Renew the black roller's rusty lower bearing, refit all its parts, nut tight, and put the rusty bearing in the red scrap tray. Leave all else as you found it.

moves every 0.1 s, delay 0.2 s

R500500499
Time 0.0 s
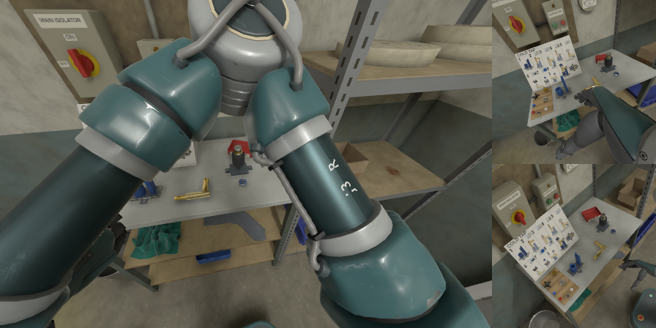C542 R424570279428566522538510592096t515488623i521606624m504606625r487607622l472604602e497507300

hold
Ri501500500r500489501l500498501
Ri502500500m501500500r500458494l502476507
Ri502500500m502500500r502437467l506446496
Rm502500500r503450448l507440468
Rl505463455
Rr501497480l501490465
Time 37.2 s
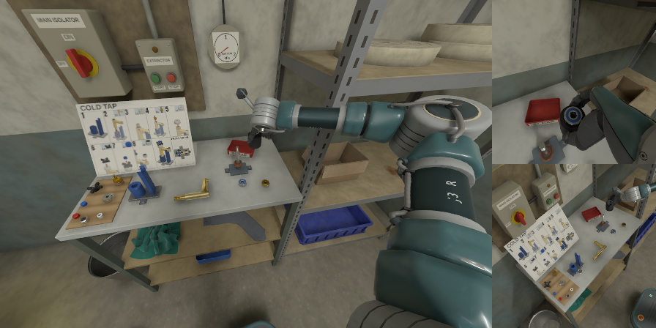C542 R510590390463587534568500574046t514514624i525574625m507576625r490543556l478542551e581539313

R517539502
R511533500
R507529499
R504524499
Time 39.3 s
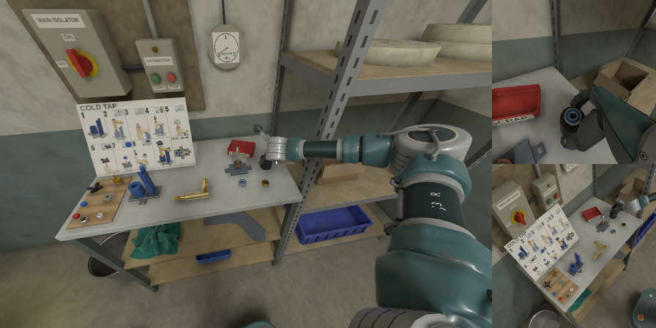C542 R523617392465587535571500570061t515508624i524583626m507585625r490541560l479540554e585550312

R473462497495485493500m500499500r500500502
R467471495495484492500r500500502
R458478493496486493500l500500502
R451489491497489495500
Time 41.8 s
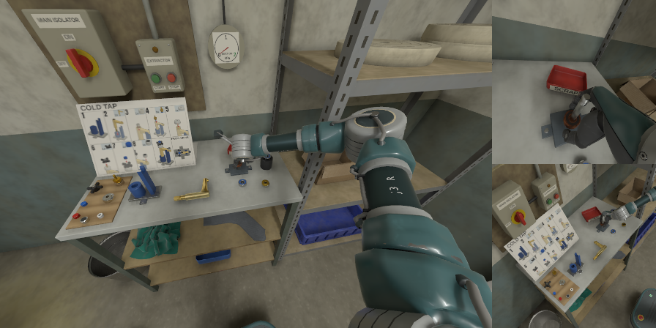C542 R491620387470594516546500589040t515519624i524574626m506573625r490540566l479539560e564547323

Rt500504500i500494500m500495500
Rt500499500i500494500m500501500
Rt501514497i499493498m500494498r500500499l500501499
Rt503531490i498486495m499486494r500500497l500500497
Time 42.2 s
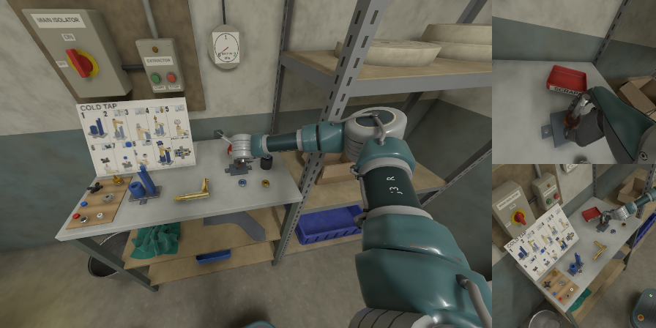C542 R491620387470594516546500589031t515522625i524566626m506569626r490540566l479539560e564547323

Rt503536487i497483494m499483493l501500497
Rt503530489i497485494m499486494r500500497l501500497
Rt503531489i497484494m500484494r500500497l501501497
Ri498483494r500500497
Rt503535486i498481493m499482492r500500497l500500498
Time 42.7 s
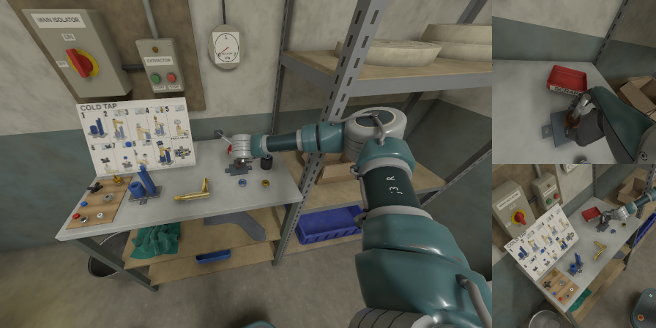C542 R491620387470594516546500589027t515525624i524566625m506568625r490540563l479539557e564547323

Rt503536485m499481492r500500497l500500498
R499494499t503537485i497480493l500500498
R500485499t504538484i496480493m499480492r500501498l500501498
R499475499t504540482i496479492m498479491
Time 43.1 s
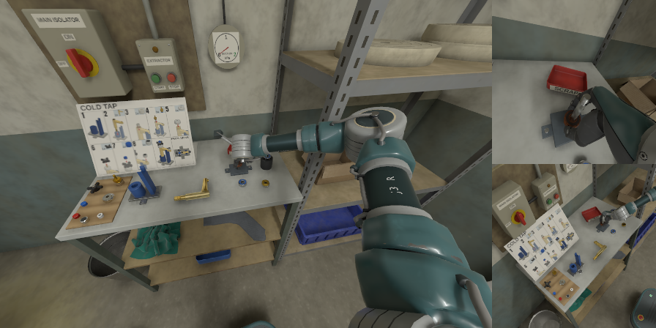C542 R491620387470594516546500589027t516525624i525566625m507568625r491540559l479540553e564547323

R499467499t506542481i496478492m499478490r499501499l500501499
R500461499m500478490r499501499l500501499
R501462498e502483496
R500465498e502485496
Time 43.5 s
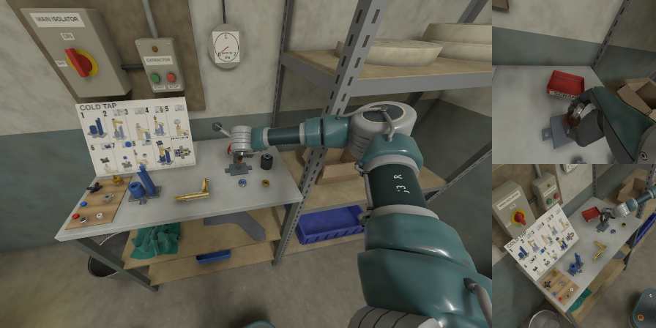C542 R491611386470594516546500589027t514525624i524565625m507568625r490541557l479541552e565544321

R500468499r500502499e501488497
R500474499e502491497
R500485498e500496499
R500495498e499500500
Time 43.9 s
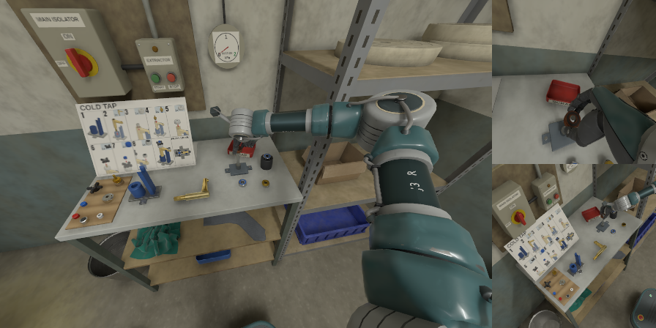C542 R491599386470594516546500589027t514525624i524565626m507568625r490542556l478541551e566538320

Re498501501
Rt508542480
R500494498t507537485i496481493m498481492
R500483498t506533488i497484494m499483493
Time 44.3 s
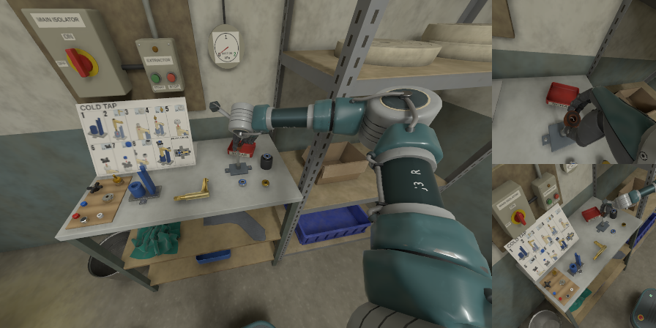C542 R491596387470594516546500589026t514525624i524565626m507568625r490543556l478541551e566536319

R500472502t505529490i497485495m499484494
R501464510500499500500t504527491i498486495m500486494
R503474521500497500500t500521492i499493498m499487495
R502497537500495500500t499507498m500497500
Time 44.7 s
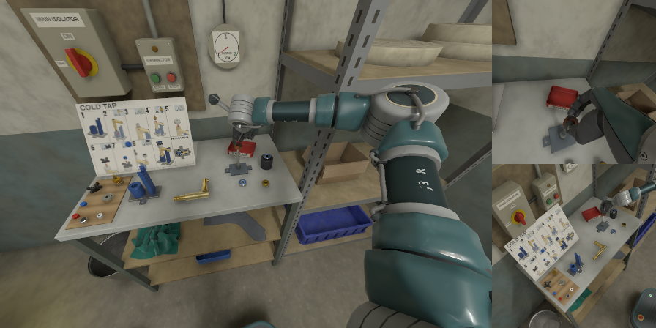C542 R491589388469594516546500589000t518543619i522553622m506557622r490543556l478541551e567534319

R503513546500495500500t497486506i502507503m501508506r500498507l501498506
R502513532500497500500t498491505i502503502m501504505r500497510l501498509
Rt498495504i501501502m501501503r500498509
Rt499502502m500496501
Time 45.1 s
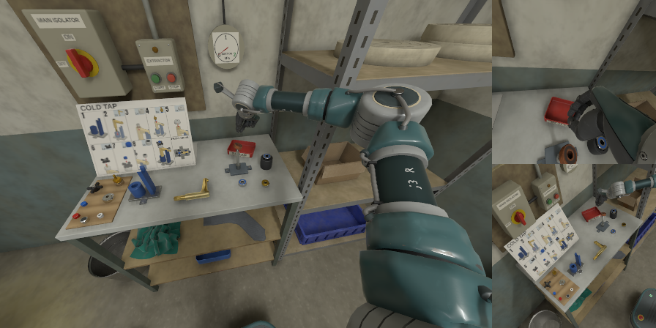C542 R492588403469594514541500591002t516539622i523557624m506557624r490541560l479540554e563535321

R500499497t500504500i500496500m500495500
Rt500505500i500495500m500495500
R499500499t500503500i500497500m500499500
R498499491500501500500t500493500i500506500m500509500
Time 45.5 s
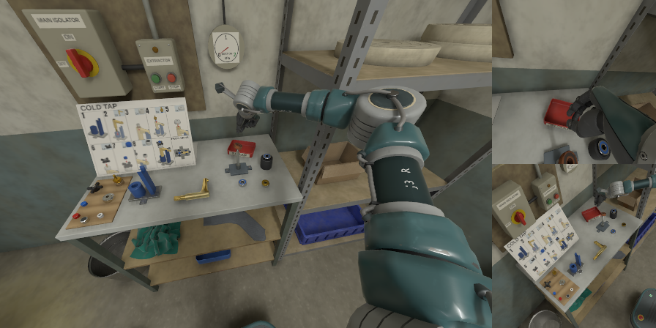C542 R492588404468594514540500592000t515539624i524555625m506553625r490540566l479539560e562536321

R498498479500502500500t500486500i500513500m500515500
R497498470500503500500t500482500i500518500m500518500
R497497466500504500500t500481500i500518500m500518500
R496498468500503500500t500482500i500517500m500517500
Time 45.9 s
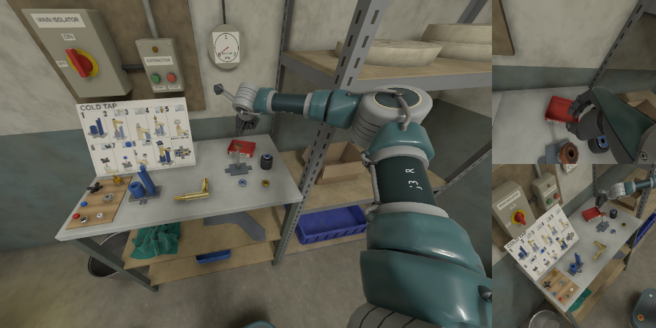C542 R492588399469594514542500591016t515531625i524562625m507563625r490540566l479539560e563536321

R497499474500503499500
R498500484
R498500492
hold
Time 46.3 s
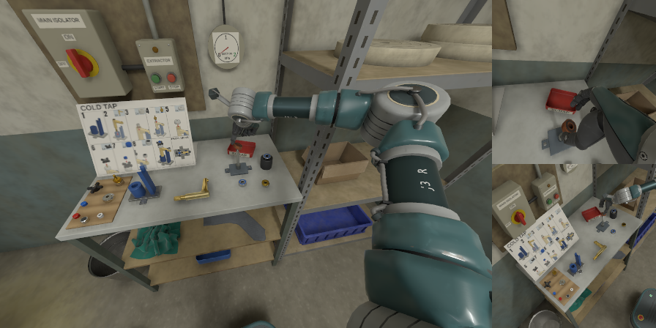C542 R491587388470594516546500589055t515512625i524582625m507582626r490540566l479539560e567534319

hold
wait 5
R500509498
R501519498
R502522498
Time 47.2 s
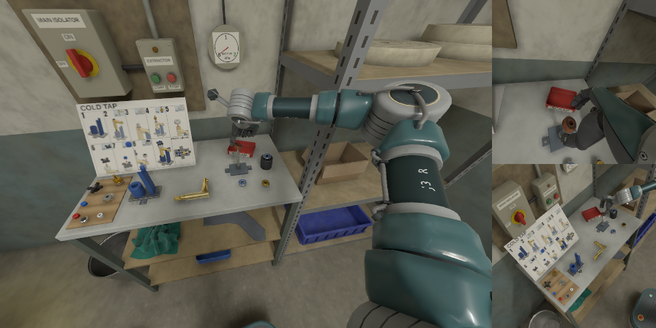C542 R491587387470594516546500589057t515511625i524582625m507583625r490540566l479539560e567534319

R502517498
R501509498
hold
R499499499
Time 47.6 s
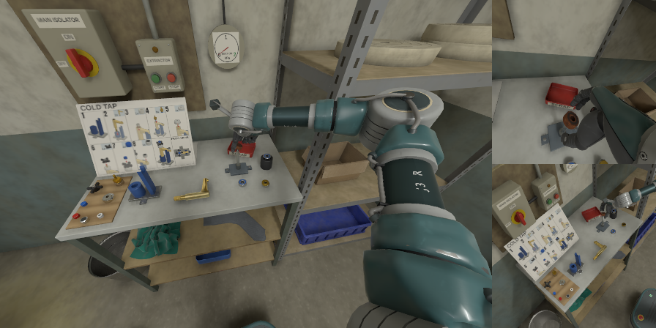C542 R491595386470594516546500589057t515511625i524582625m507583625r490540566l479539560e567537319

hold
Rt500504500i500497500m500497500
Rt500506500i500495500m500495500
Rt500506500i500495500m500495500
Rt500504500i500495500m500495500
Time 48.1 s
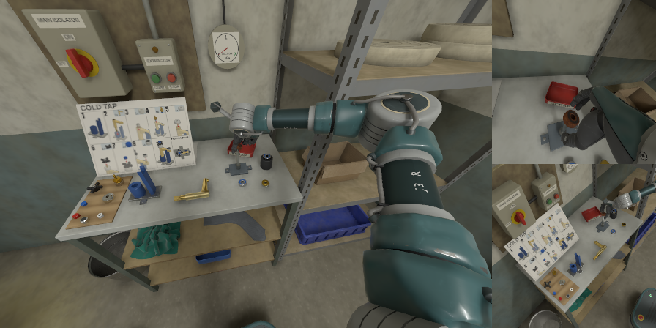C542 R491596386470594516546500589054t515512625i524581625m507581626r490540566l479539560e567537320

Rt500504500i500495500m500494500
Rt500504500i500495500m500495500
Rt500504500i500495500m500494500
Rt500505500i500495500m500494500
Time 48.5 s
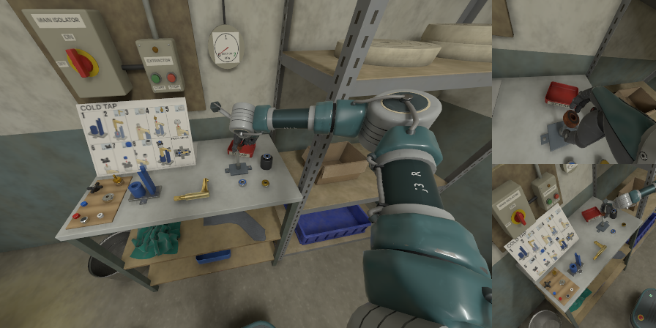C542 R491596386470594516546500589041t515518625i524574625m507574626r490540566l479539560e567537320

Rt500505500i500495500m500494500
Rt500501500i500499500m500499500
Rt501511498i499495499m499495498r500500499l500500499
Rt502522494i499490497m499490496r500500497l500500497
Rt503529490i498486496m499486494
Rr500500497l501500497
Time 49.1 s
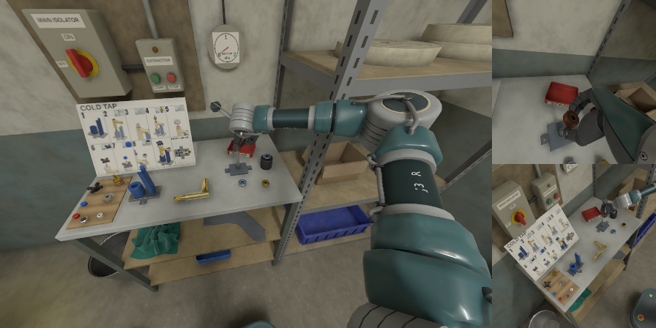C542 R491596386470594516546500589033t515522625i524570626m506569626r490540566l479539560e567537320

Rt503528491i498485496m500485495r500500497l501501498
Rr500500497l501501498
Rt502528491r500500497l500500498
hold
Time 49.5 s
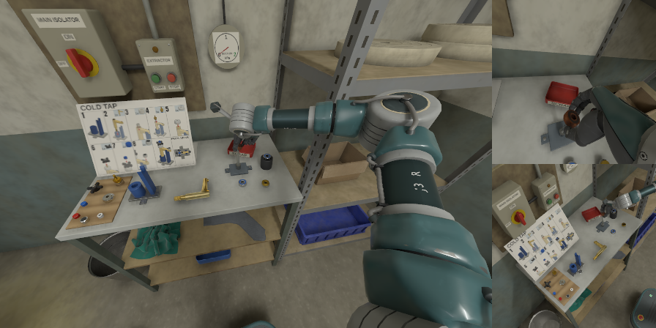C542 R491596386470594516546500589029t515524624i523569625m506568625r490540562l479540556e567537319

Rr500501497l500500498
R499497498
hold
Rr500501498l500501498
hold
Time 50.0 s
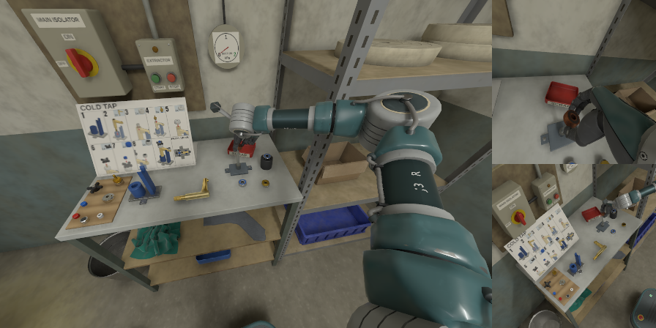C542 R491596386470594516546500589029t515524624i523569625m506568625r490541558l479540553e567537319

hold
R500496498r499502499l500501499
R500495498
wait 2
R500484498
R500473500t503526492i499486496m500486494
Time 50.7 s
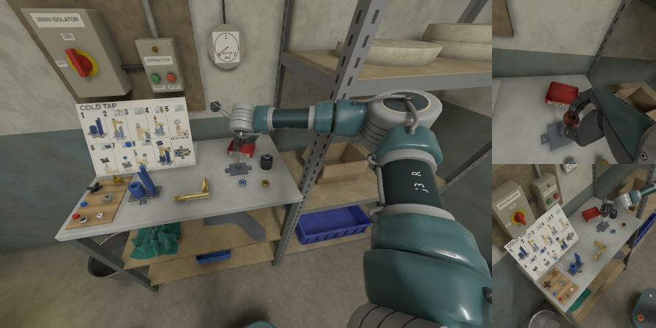C542 R491596386470594516546500589030t515524624i523569625m506568626r490543555l478542551e567537319

R500469510500499501500t504524493i499488497m500487495e497488498
R501477521500497500500t502516495i500495499m499490496
R502492536500495500500t500504499i500497500m499497500
R503505543500495500500t498485506i501506503m500506505r500497511l501497509
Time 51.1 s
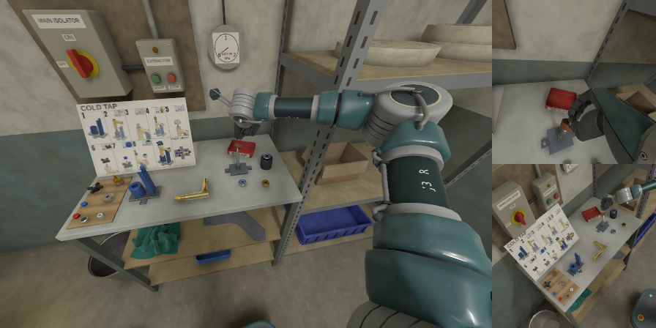C542 R491586390469594516545500589000t517546618i523557622m506555621r490543556l478542551e567534319

R502508529500497500500t498490506i501503503m501503505
Rt499493505i501500502m501500503
Rt500502501i500496500m500496500r500500502
Rt500506500i500494500m500494500
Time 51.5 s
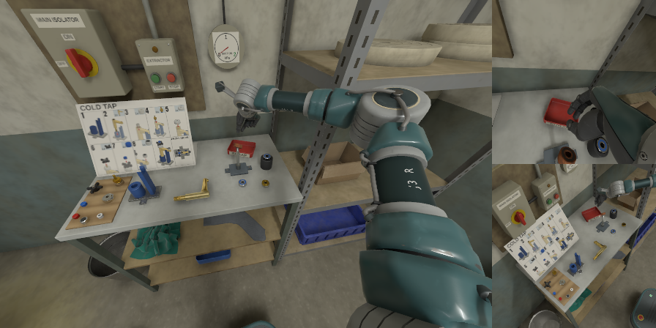C542 R493587403468594513540501592008t515536624i524561626m506559626r490540565l479539559e563536320

Rt500506500i500494500m500495500
R499500499t500501500i500498500m500501500
R499499498497499500500t500491500i500507500m500509500
R500500496493498500500t500485500i500514500m500515500
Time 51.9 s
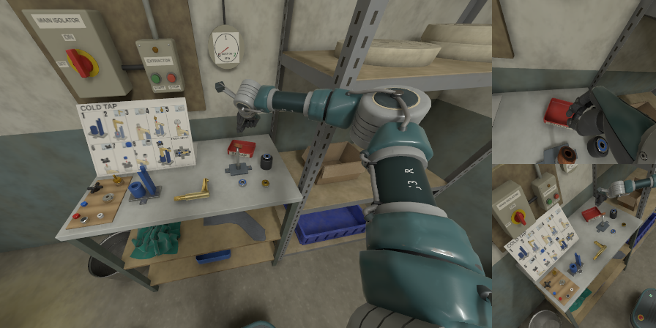C542 R493587403468594514540500591000t515541625i524554626m506552626r490540566l479539559e563536321

R500501495488497499500t500481500i500518500m500517500
R500502494484497499500t500481500i500518500m500518500
R500502494482496499500t500485500i500515500m500514500
R500503494482496499500m500509500
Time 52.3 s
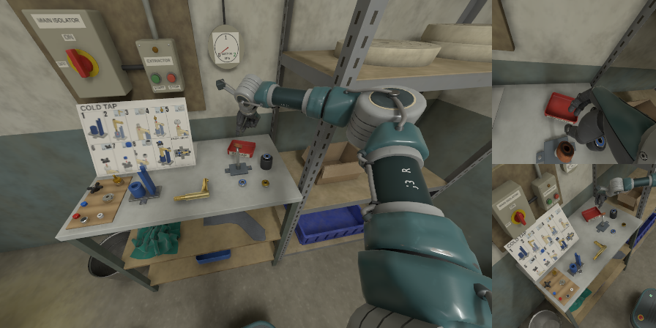C542 R493587401469595501538512592030t515525625i524570626m506570626r490540566l479539559e561536321

R500502494482496499500
R500502493482496499500
R500503493482495499500
R500503493483496499500
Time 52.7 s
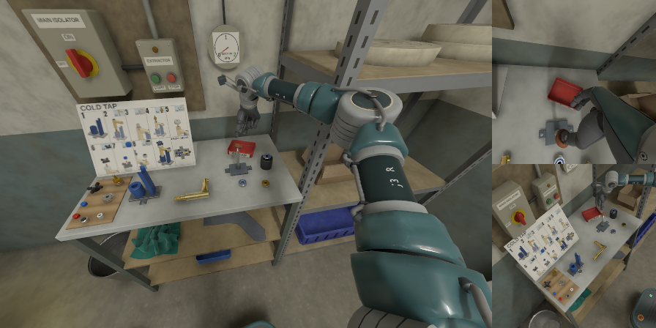C542 R493588398470592474533535588053t515513625i524581626m506581626r490540566l479539559e554538324

R500503493484496499500
R500502494486496499500
R499502495488497499500
R499501495491498499500
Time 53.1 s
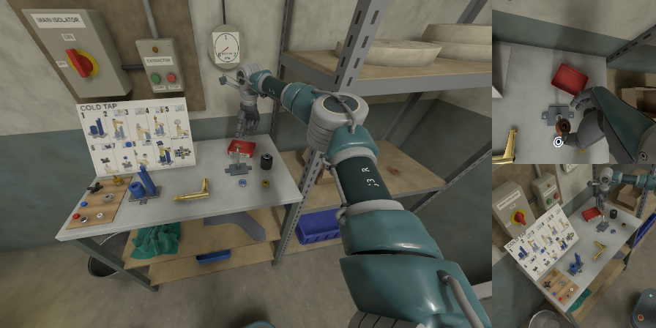C542 R494590395473583451528556578054t515513625i524581626m506581626r490540566l479539559e543541326

hold
R500500497499500500500
hold
R500500497500500500500
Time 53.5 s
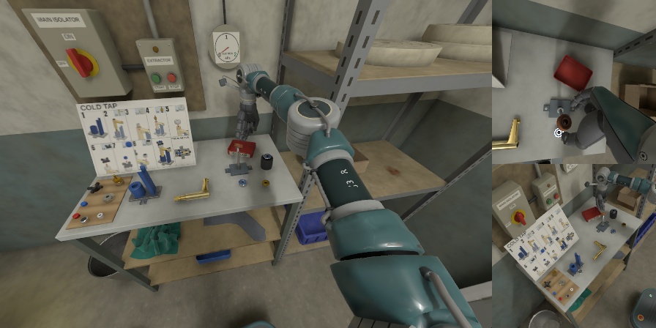C542 R494590394475577442526563573054t515513625i524581626m506581626r490540566l479539559e532544327

hold
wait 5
R500500496
hold
hold
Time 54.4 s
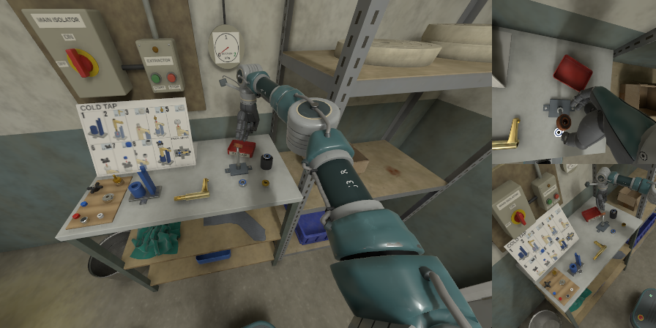C542 R494590394475577441526564572054t515513625i524581626m506581626r490540566l479539559e532544327

hold
R498506494498500501500t500502500i500499500m500498500
R496512491496500501500t500504500
R496514489496500501500t500510499i499496500m500495499r500500498l500500499
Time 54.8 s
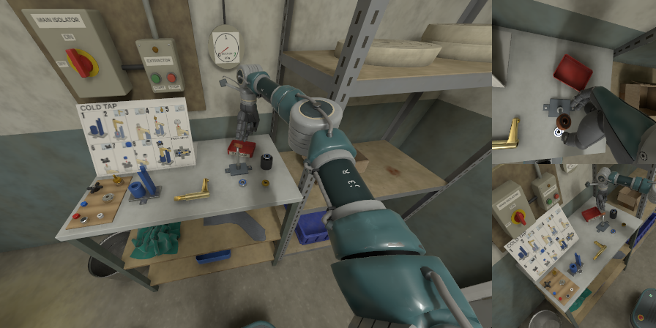C542 R494590393475577441526564573054t515513625i524581626m506581626r490540566l479539559e533544327

R496512489497500501500t500500499i500498500m500499500r500501500l501500500
R498509490t500497500r500500501l500500501
R497507491r500500501l500500501
Rm500501500
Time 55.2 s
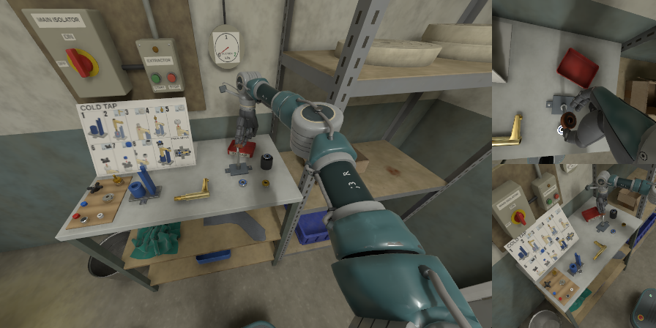C542 R492596390474573437525568569044t515519624i523579626m506578625r490540565l479539559e535546327

hold
hold
hold
Rt500503500i500496500m500497500
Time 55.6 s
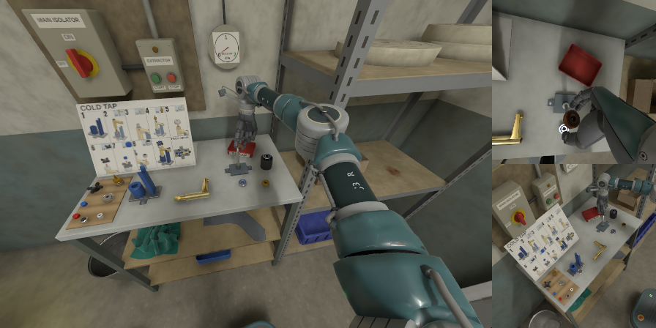C542 R492597388473573437525568569050t515514625i524579626m506579625r490540566l479539560e538547327

Rt500505500i500494500m500495500
Rt500505500i500494500m500495500
Rt500505500i500494500m500495500
Rt500504500i500494500m500495500
Rt500504500i500494500m500495500
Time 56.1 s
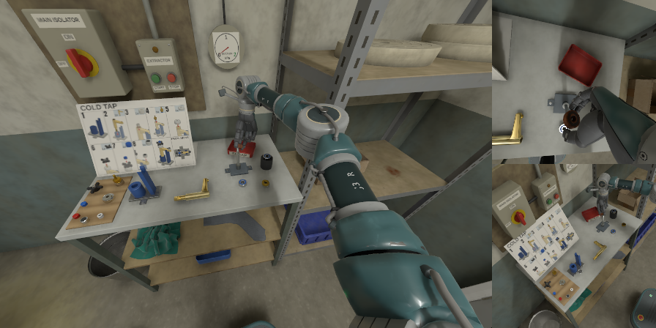C542 R492597388473573437525568569040t515519625i524573626m506574625r490540566l479539560e538547327

Rt500505500i500493500m500495500
Rt500500499i500498500m500495500
Rt500499500m500495500
Rm500494500
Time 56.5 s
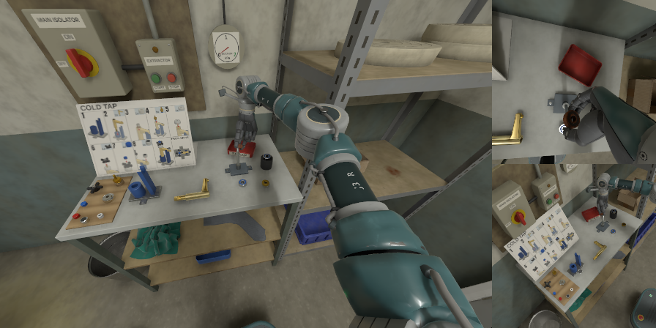C542 R492597388473573437525568569031t515522625i524567626m506568626r490540566l479539560e538547327

Rt501517497i499489497m500494497r500500499l500500499
Rt503531491i498482495m499488494r500500497l501500497
Rt503534489i497481494m499486493
Rt503529490i497483494m499487494r500500497l501501497
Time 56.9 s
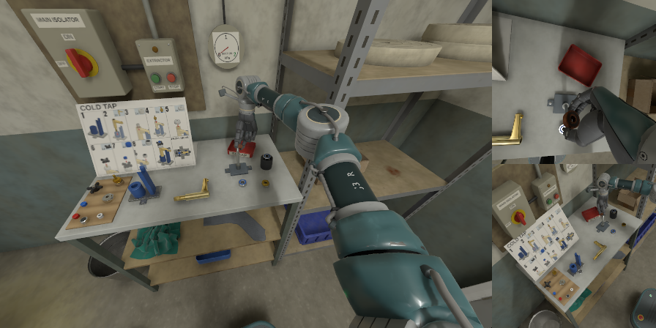C542 R492598388473573437525568569028t515522625i525566626m506565625r490540566l478539559e538547327

Rt503529490r500500497l501500497
Rt503530490i497482494r500500497l501500498
Rm500486494r500500497l500500498
Rt504532489i496482494r500501497l500500498
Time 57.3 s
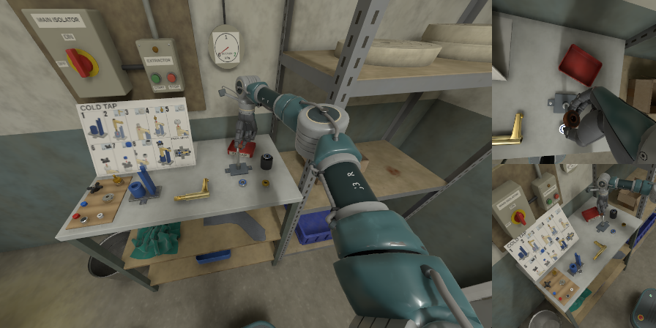C542 R491598388473573437525568569027t515523624i525565626m505565625r490540562l479539555e538547327

R500495498
R500490499t504533488i496481493m500485494r500501497l500501498
R501486499t503535486i497479492m500484493
R501485499t504538484i496477491m500482492r500501498
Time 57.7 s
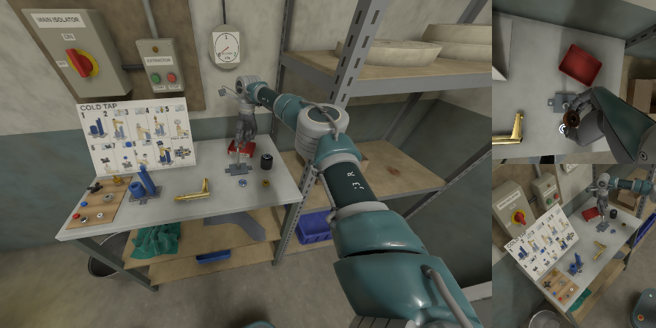C542 R492597388474573437525568569027t515524624i524566626m505565625r490541558l479539553e538547327

R500492498t504539484i496477491l500501499
R499497498r499501499
Rr499502499l500501499
hold
